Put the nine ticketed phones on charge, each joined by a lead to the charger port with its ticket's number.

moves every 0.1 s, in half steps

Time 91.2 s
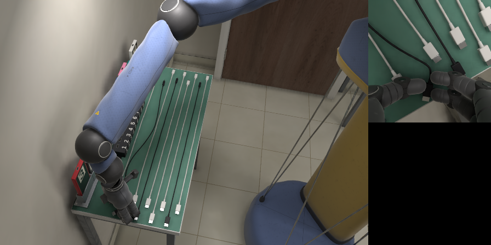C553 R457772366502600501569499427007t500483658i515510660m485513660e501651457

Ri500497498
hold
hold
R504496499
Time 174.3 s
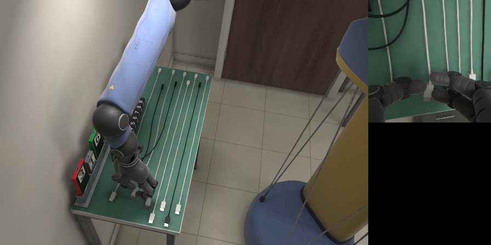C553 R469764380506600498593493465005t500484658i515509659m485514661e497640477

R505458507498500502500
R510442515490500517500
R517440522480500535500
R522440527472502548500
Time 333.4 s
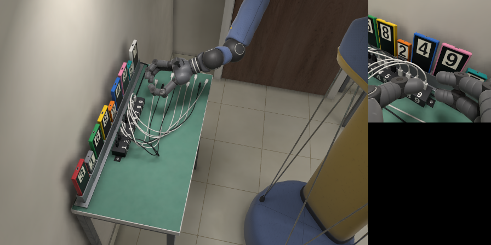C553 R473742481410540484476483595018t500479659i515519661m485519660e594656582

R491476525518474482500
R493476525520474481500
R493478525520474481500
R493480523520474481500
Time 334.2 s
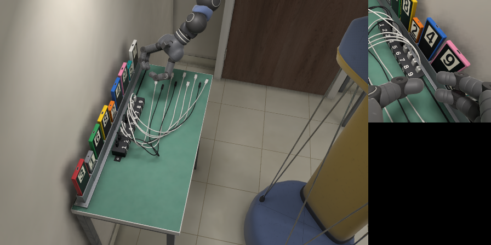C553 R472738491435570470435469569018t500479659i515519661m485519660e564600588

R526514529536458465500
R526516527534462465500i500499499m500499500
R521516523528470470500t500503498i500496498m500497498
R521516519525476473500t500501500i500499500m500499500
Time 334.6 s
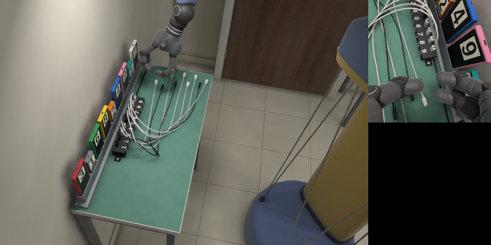C553 R477742497461588475413473542016t500480658i515518660m485518660e562596587

R516516518523478475500t500504499i500497499m500497499e543636506
R514520512521484477500t500499501i500501501m500501501e536648495
R511524509517490480500t500502499i500497499m500498499e518634482
R507524505515492480500t500499501i500500501m500500501
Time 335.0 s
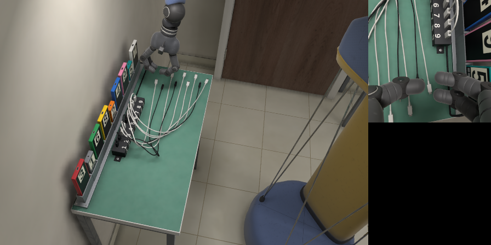C553 R480747501477596484406482528013t500482658i515517660m485517659e568619587

R509528505515494480500t500502499i500498499m500498499
R509528505517494480500t500500501i500501501m500500501
R511532505517492478500
R508530503515492480500
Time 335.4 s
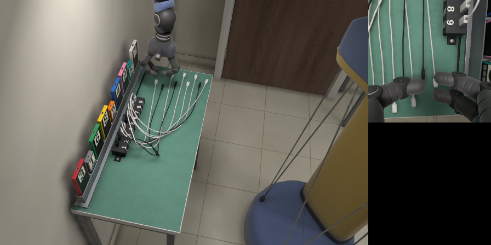C553 R482753504492600494403494522012t500482658i515516660m485516660e564636579

R506522501512494484500e469548462
R506510499509496491500e475522475
R503502496
hold
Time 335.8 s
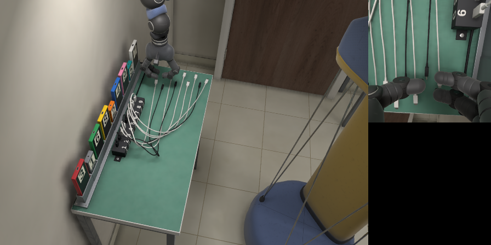C553 R483756505500600500402500519012t500482659i515517660m485517660e559641575

hold
hold
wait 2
R502498500
hold
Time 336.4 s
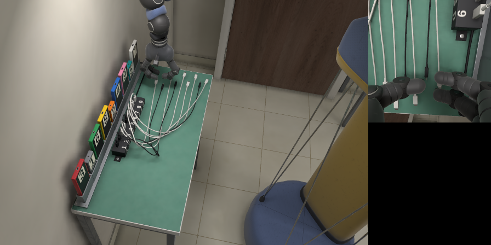C553 R483757504500600500402500519012t500482659i515517660m485517660e559642574

hold
hold
R503506496
R505516493498500500500e496500497
R507528489e494498497
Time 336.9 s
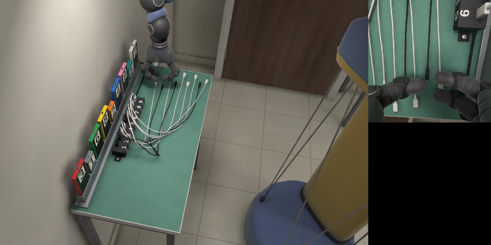C553 R483759504500600500402500519012t500482659i515517660m485517660e559642574

R507536489496498501500e497504496
R508542485496498501500
R507540489496500503500
R505534491496500503500
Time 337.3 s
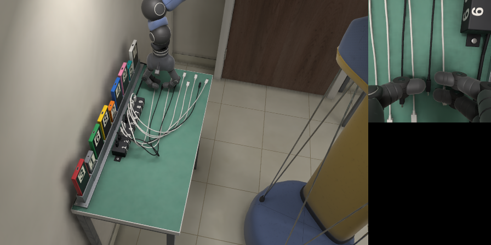C553 R484768501500600497402500518012t500482659i515517660m485517660e559645572

R505526495
R504518497
R504514499
R502506500
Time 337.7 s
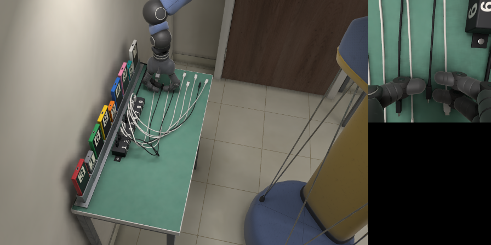C553 R484772501499600497402500518012t500482659i515517660m485516659e560647572

hold
Rm500502501
hold
Rm500502502
R504502499m500503503
hold
R504498499
R504494499
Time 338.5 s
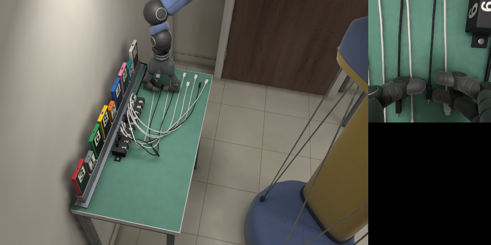C553 R484772501499600497402499518012t500482659i515517660m485516659e560647572

R504494499500498498500m500503503
R504496499500496498500m500503502
R504500499500496500500
R504504499
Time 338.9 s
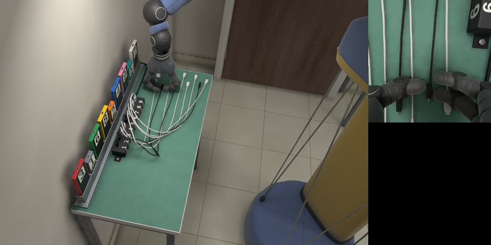C553 R484772501499600497401500516013t500482659i515517660m485517661e560647572

Rm500502501
Rm500502501
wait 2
Rt500505500i500495500m500496501
Rm500495500
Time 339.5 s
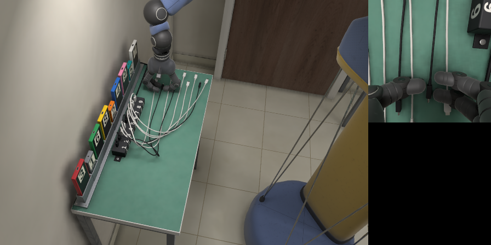C553 R484772501499600497401499516011t500483659i515516660m485516660e560647572

Rt500505500i500495500m500495500
Rt500504500i500495500m500495500
Rt500499500i500494500m500501501
Ri500494499m500501500
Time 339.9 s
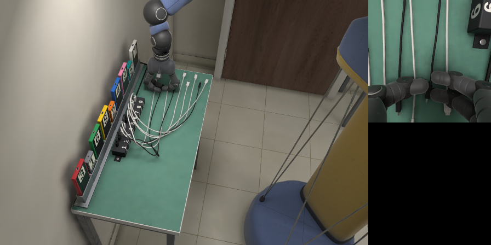C553 R484772501499600497401500516003t500486659i515511661m485512660e560647572

Ri500493499
Ri500494499
Rt500502499i500498499m500499500
Rt500505498i500498498m500497499
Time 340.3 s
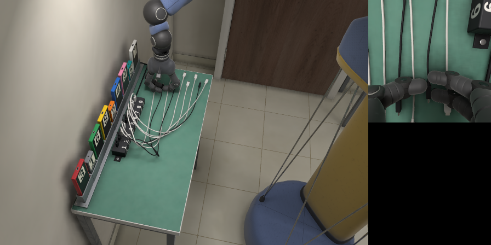C553 R484772501499600497401500516003t500485659i515506661m485513660e560647572

Rt500507497i500497497m500495498
Ri500496497
hold
hold
R504498499
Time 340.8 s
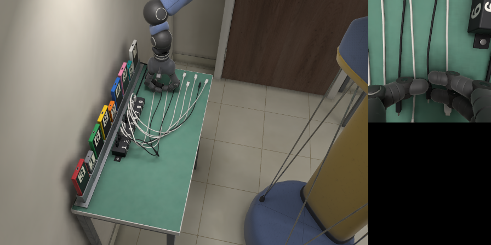C553 R484772501499600497401500516001t500486658i515507660m485513659e560647572

R504490499
R504480499
R502474498
R502472500
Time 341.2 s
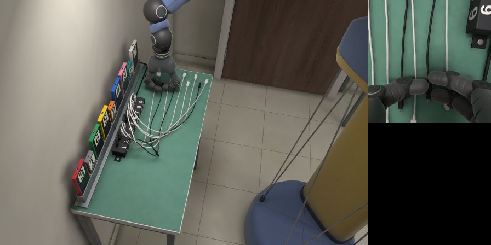C553 R484770501499600497401500516001t500486658i515507660m485513660e560645573

R502470500
R502470500
R502478498
R502486498
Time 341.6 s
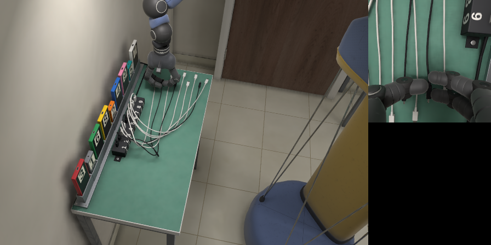C553 R484765501499600497401500516001t500486658i515507660m485513660e559642574

hold
hold
R504496499
hold
R502490498
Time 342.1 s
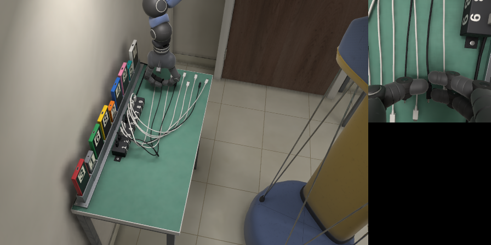C553 R484764501499600497401500516001t500486658i515507660m485513660e559642574

R501474496
R496452484497502504500
R487430463486508518500
R479422446478514531500
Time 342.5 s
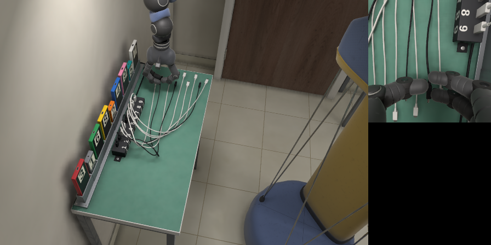C553 R483756497494600493402495518001t500486658i515507660m485513660e560636577

R472424437473516538500
R471430429471518540500
R470436411469526538500
R472440393466534535500
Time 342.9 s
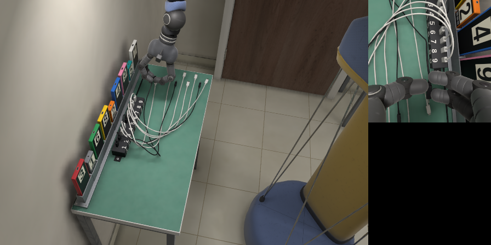C553 R476741483467592478409475534001t500486658i515507660m485513660e565623584

R476442380464538533500e524540501
R478444378462540533500e529572490
R479446384464538533500e536598481
R480450392468536530500e532612470
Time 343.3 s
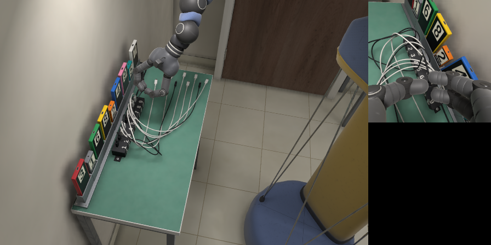C553 R470730458441575470429469563001t500486658i515507660m485513660e570638581

R479458402471532526500e532624455
R476472408475528523500e537638441
R473482415477526521500e539646426
R469488417479526521500e535646411
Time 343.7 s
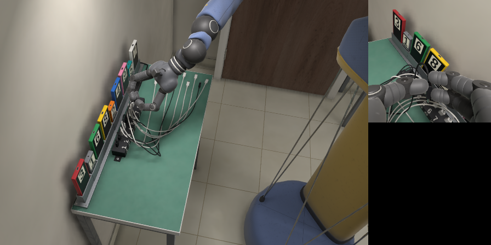C553 R464723440425560472448473581001t500486658i515507660m485513660e576665570

R465496418481526521500e526642394
R463500418482526518500e516632379
R463504416482526518500e509624366
R461504416482526518500e503614356
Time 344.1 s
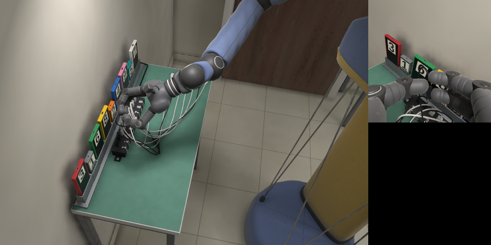C553 R455723423414547479466479592001t500486658i515507660m485513660e578692546

R460504414483526520500e498604345
R460504410481528521500e494594335
R460504408480528519500e493580327
R458504409480528519500e491566324
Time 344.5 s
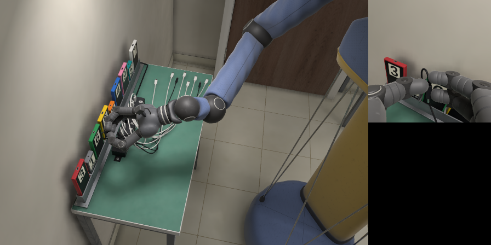C553 R446724406407534490485490598001t500486658i515507660m485513660e577711514

R460510429483528526500e495548343
R466518458488528534500e499534373
R472526484493526537500
R473528497495524539500
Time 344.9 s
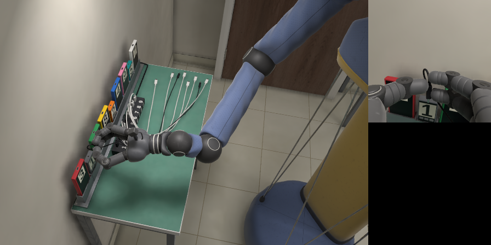C553 R437727397401513505505498600001t500486658i515507660m485513660e577719487

R478524501497520535500
R484522500496516529500
R490512497497512521500
R496508499500508512500
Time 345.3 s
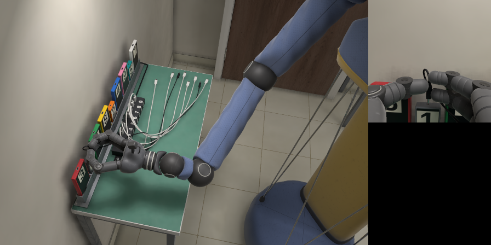C553 R433731397402493516516503599001t500486658i515507660m485513660e576720472

R500502500501504506500
R500498500
hold
hold
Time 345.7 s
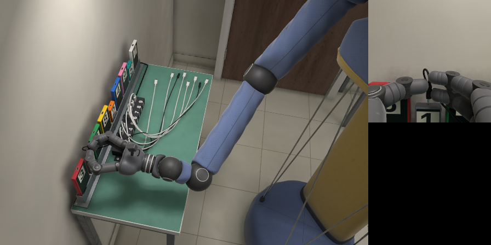C553 R432732398402490518518503598001t500486658i515507660m485513660e576720470

R504502497
R502506498502502502500
hold
R502502500
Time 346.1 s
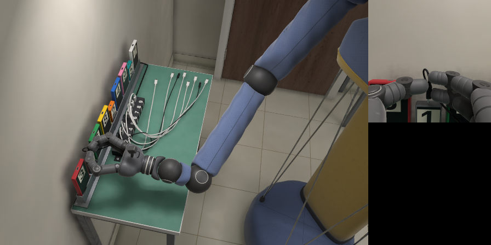C553 R432733397402489519519503598001t500486658i515507660m485513660e576721468

hold
R502498500
hold
hold
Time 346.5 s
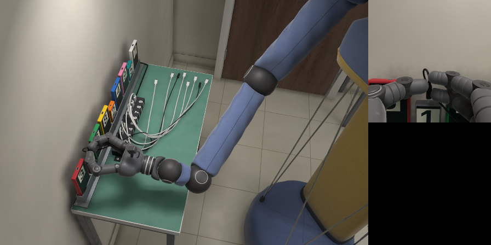C553 R432733397402489519519503598001t500486658i515507660m485513660e576721468

R498498500
R492498501e486494502
R492498501
hold
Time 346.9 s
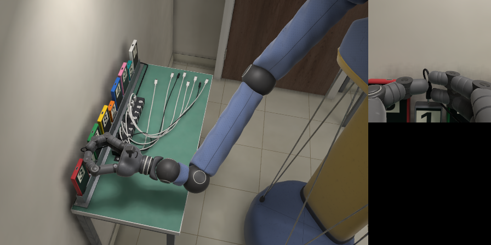C553 R431733398402489519519503598001t500486658i515507660m485513660e574720468

R500500500
R500502500
R500506500
R500506502
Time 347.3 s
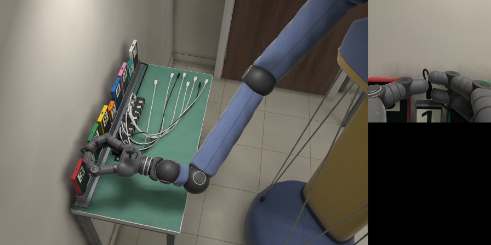C553 R431734397402489519519503598001t500486658i515507660m485513660e574720468

R500506502
hold
R500502500
hold
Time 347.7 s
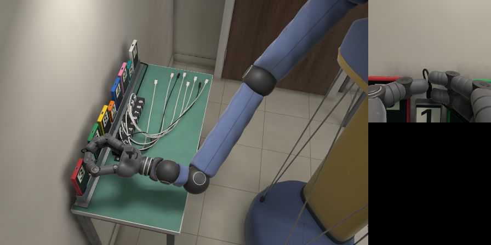C553 R431735398402489519519503598001t500486658i515507660m485513660e574720467

Rt500507497i500495497m500494498
Rt500510494i500492495m500491496
Rt500512493i500490494m500489495
R500504500
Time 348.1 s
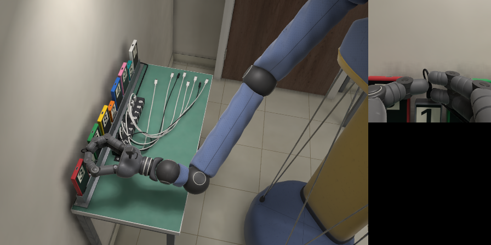C553 R431735398402489519519503598000t500487658i515506660m485512660e574720467

R500506500
R500510500
R498512500
R498514500
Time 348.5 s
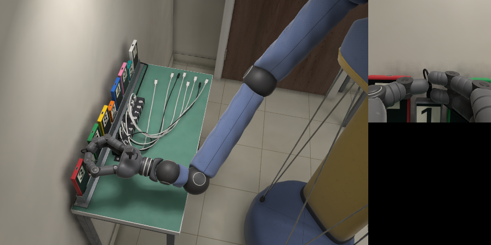C553 R431735398403489520519503598000t500487658i515506660m485512660e574720467

R498516500
R498518500
R498520500502498500500
hold
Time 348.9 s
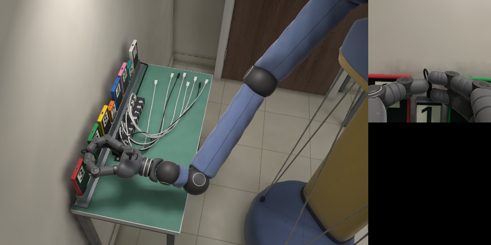C553 R431736397403489519519502598000t500487659i515506660m485512660e574720466

hold
R498518500
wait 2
R498514500t500509495i500493496m500492496
R500508500t500506496i500495497m500494497
R500504498t500504498i500497499m500496499
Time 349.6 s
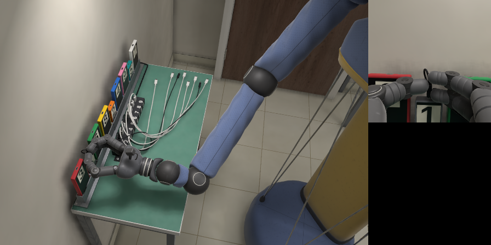C553 R431736397402490519519502598000t500487659i515506660m485513660e575720466

R502500498t500503498i500498499m500497499
Rt500501499i500501499m500499499
R502500500t500497500i500507500m500502500
Rt500494500i500511500m500505500
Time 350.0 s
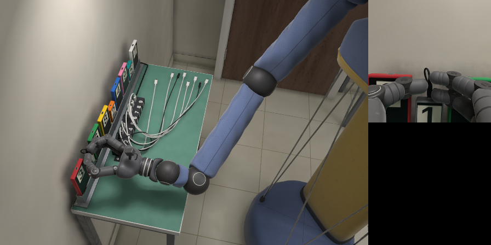C553 R431736397402490519519502598005t500485659i515510660m485514660e575720467

Rt500494500i500510500m500505500
Rm500506501
Rt500497500
Rm500504501
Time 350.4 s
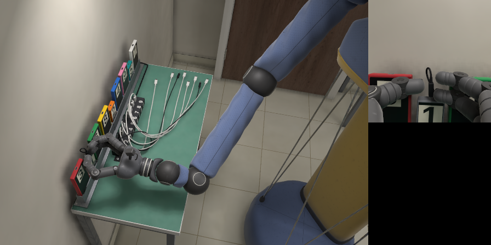C553 R431736397402489519519502598015t500480658i515518660m485517659e575720467

Rt500498501m500504501
hold
Rm500504502
hold
hold
